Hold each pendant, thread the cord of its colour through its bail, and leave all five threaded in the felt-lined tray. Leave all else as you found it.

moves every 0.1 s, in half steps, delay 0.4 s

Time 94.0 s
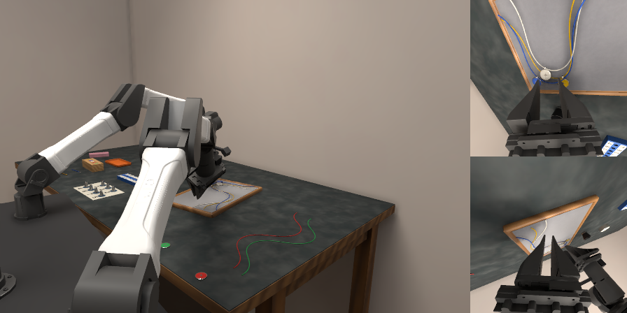C513 R474580491503573569429453553012 L488585545521594527432534435034

R599490365459476484500 L495484337496530509500
R595488368461474489500 L494486339498530510500
R594482371467474491500 L493490341498530510500
R594482371468472494500 L489496341499530513500
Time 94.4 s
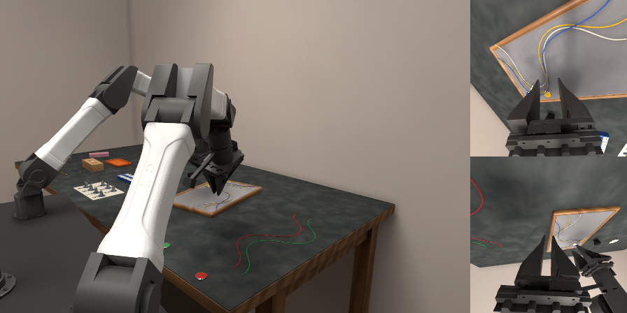C513 R491573470510582556418475551012 L489580521522596520421529446034

R595492369468472498500 L487498340499528513500
R594504371466472502500 L489502341499528513500
R594514371466472507500 L491508342498528514500
R589522378469472510500 L493516343500530515500
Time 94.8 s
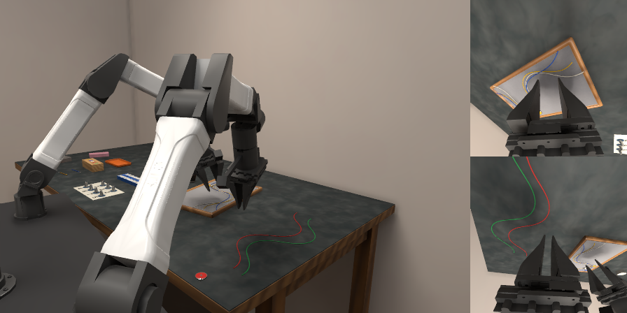C513 R507573448510593536409494542012 L488580493518597514411522460034

R571524403475478511500 L493518343501530516500
R549522432482484510500 L493522343502530514500
R527514460 L492526345502530514500
L492530349503528512500
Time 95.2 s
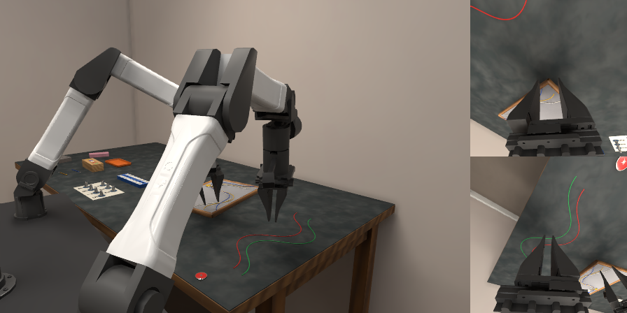C513 R524574426507598518404501527012 L487581466513599509404515476034

L493532347505528513500
L495534353505528513500
L497534371504524511500
L496530402505518509500
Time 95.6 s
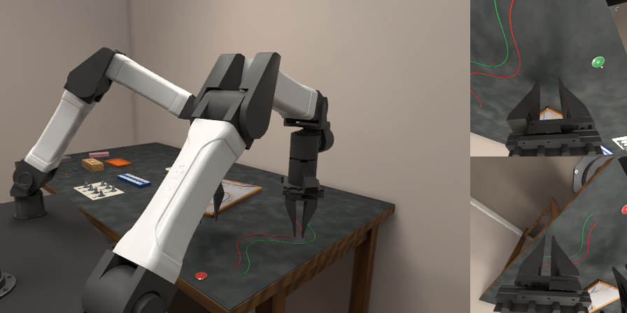C513 R534576413501600507401500516012 L487583439508599507401508494034

L495522438504512506500
L497514468
L499510488
hold
